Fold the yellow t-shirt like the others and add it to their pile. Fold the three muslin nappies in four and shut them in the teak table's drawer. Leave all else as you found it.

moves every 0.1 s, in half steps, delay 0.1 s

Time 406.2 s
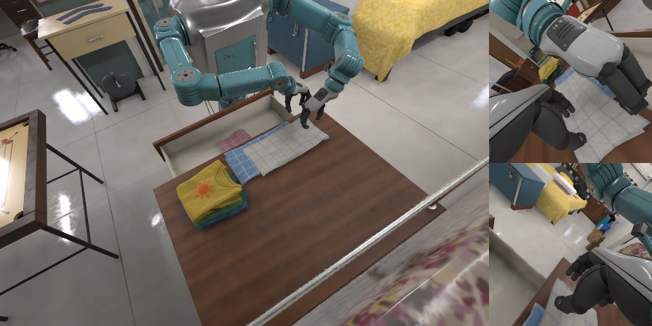C554 R534661426500600500585500552044t515517624i521576625m504576625e445607399 L546661404500600500586500552044t515483624i521424626m504424625e576617484

R531512476 L533510474
R521506483 L521506483
L510504492
R501500498
L500500500
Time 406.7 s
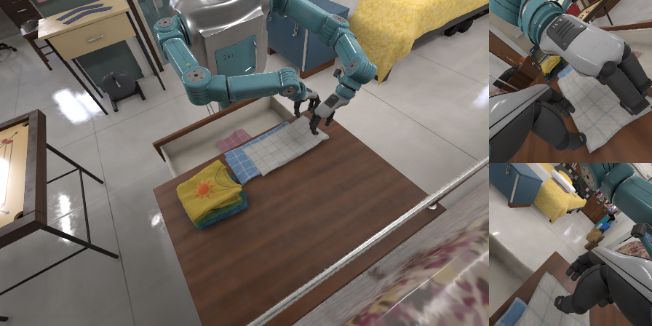C554 R541663420500600500585500552044t515517624i521576625m504576625e451609402 L553663399500600500586500552044t515483624i521424626m504424625e571616479

hold
R498504499e501494498 L500504500
R499514497 L499514502
R501524496 L497524501
R501532496 L497532501499500502500
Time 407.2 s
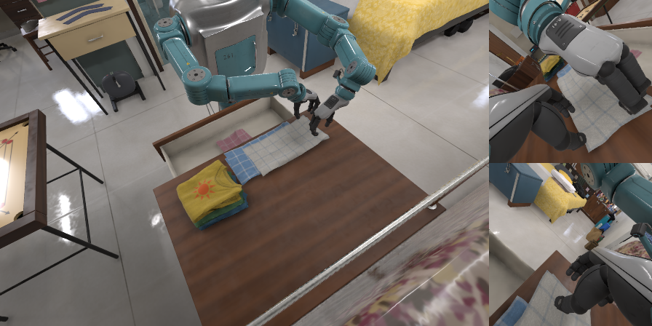C554 R541665420500600500585500552044t515517624i521576625m504576625e451609402 L553665399500600500586500552044t515483624i521424626m504424625e571616479

R499534494501500498500 L497534501e499512502
R499534497 L499534502499500502500e497510501
R499532497 L502530501
R500526500 L500526500
R500522500 L500522500
